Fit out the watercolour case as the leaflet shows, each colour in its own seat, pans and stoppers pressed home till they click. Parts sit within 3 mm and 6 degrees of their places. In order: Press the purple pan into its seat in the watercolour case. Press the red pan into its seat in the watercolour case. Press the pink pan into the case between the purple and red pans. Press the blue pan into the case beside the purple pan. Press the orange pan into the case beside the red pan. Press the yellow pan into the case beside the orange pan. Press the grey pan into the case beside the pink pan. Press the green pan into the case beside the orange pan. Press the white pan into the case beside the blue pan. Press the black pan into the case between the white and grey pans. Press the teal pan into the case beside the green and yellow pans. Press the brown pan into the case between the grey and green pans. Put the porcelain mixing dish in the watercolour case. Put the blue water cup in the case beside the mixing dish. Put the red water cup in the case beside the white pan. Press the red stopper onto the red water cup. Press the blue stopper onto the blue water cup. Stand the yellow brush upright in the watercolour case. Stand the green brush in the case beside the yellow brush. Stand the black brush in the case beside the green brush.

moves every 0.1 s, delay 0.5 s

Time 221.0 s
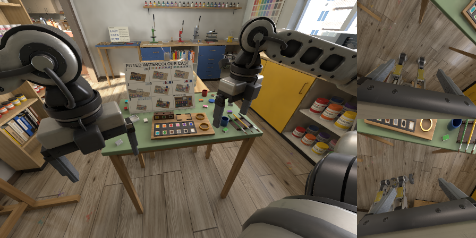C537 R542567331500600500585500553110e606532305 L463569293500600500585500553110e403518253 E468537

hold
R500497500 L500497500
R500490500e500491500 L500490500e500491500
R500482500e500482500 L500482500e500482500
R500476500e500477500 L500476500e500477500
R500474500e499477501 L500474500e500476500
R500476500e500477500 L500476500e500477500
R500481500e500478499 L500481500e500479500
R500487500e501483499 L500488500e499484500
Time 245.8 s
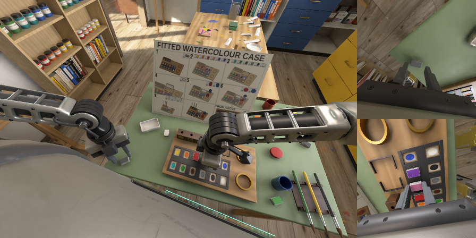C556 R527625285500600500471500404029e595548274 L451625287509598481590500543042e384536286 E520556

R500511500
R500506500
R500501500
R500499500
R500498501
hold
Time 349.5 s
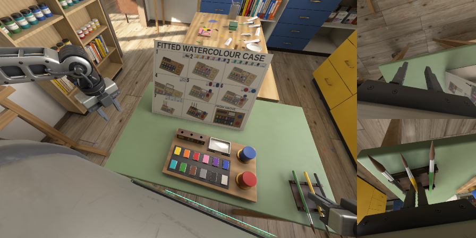C556 R610627256508582557401500513007e614536170 L440607323500600500565500576044e382533283 E520556

R456491532484517520500
R455492532484518520500
R455492532484518520500e509493574
R454492531484518520500e502492568
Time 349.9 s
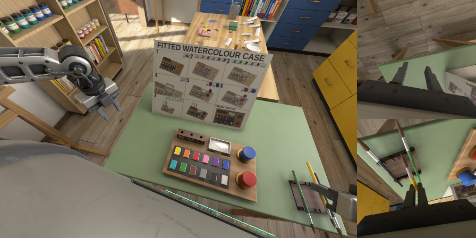C556 R602613263503587550403491523007e617533174 L440607323500600500565500576044e382533284 E520556

R453491531484518520500e496495561
R451490528484517520500e492500553
R449489525484517521500e489503546
R447489521484518521500
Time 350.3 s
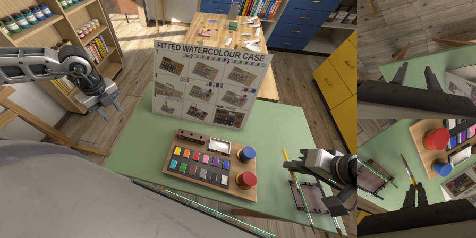C556 R583609277487595530418473550007e628534203 L440607323500600500565500576044e382533283 E520556

R446489519484518520500
R445489517485518520500
R445489517485518520500
R446489517485518520500
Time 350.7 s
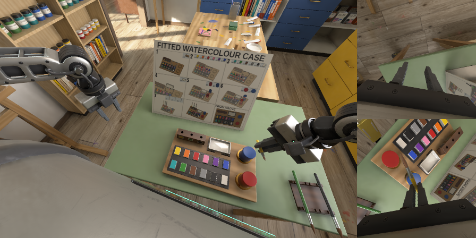C556 R563606290465593513444468576007e627531230 L440607323500600500565500576044e382533283 E520556

R448488517485517519500
R453490516488514516500
R457492514491511513500
R462497512495507508500
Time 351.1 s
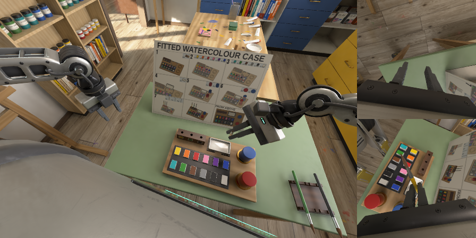C556 R540601298441581505476476594007e621536246 L440607323500600500565500576044e382533283 E520556

R468503511498503503500
R480509507500501501500
R491511503
R498509501
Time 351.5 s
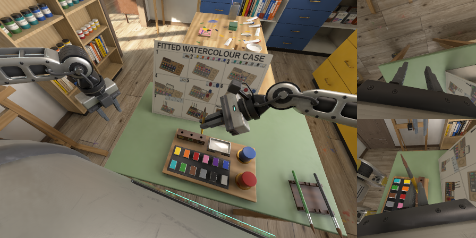C556 R518596306423563506503494600007e614543257 L440607323500600500565500576044e382533283 E520556

hold
R500502500
hold
hold
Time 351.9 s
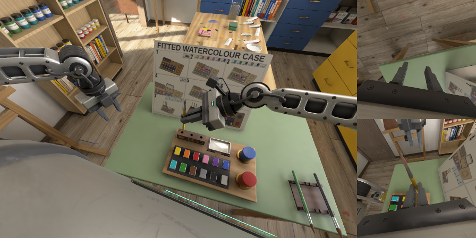C556 R505597310419558508510500600007e606546265 L440607323500600500565500576044e383533283 E520556

hold
hold
R501503499
R501506499
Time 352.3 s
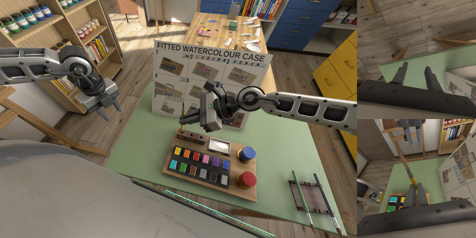C556 R504599311419557508510500599007e605548266 L440607323500600500565500576044e382533284 E520556

R501508499
R500508500
R500506500
hold
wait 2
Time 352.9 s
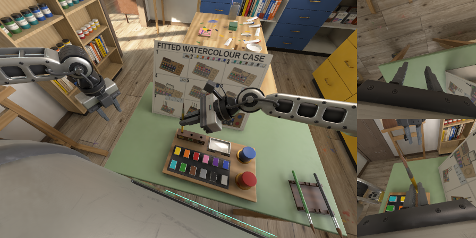C556 R504601310419557508510500599007e605549265 L440607323500600500565500576044e382533284 E520556

R500507500
R500515500
R500517500
R500513500
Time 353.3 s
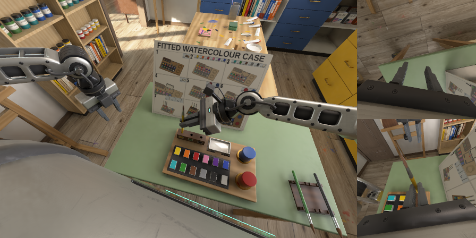C556 R504603310419557508510500599007e605550265 L440607323500600500565500576044e382533283 E520556

R500508500
R500505500500500500505
hold
R500500500500500500510
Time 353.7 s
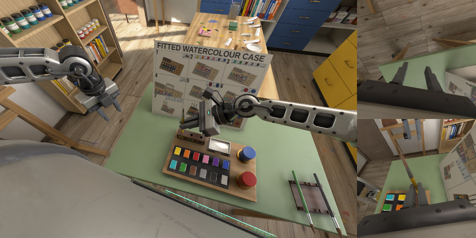C556 R504607310419557508510500599007e604552265 L440607323500600500565500576044e382533283 E520556

hold
R502499500
R511495499
R522490498
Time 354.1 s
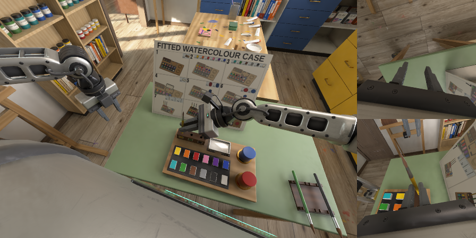C556 R504610310418557508510500599012e603555265 L440607323500600500565500576044e382533283 E520556

R537490495502498497500
R548494493505494494500
R553499492509489489500
R554502492513485484500
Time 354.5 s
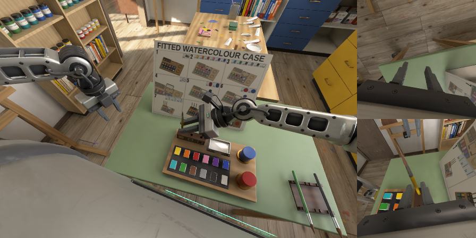C556 R505610310418557508510500600022e604555264 L440607323500600500565500576044e382533283 E520556

R555504492515483480500
R555504492516482479500
R556504492516482480500
R556504492516481480500e513482478
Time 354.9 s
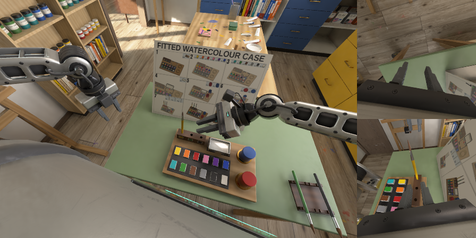C556 R522607308422562507504494600022e612551257 L440607323500600500565500576044e382533284 E520556

R555504488516481479500e513483474
R553503483516482479500e514485466
R549502476516482480500e513490459
R544502470516482480500e512492451
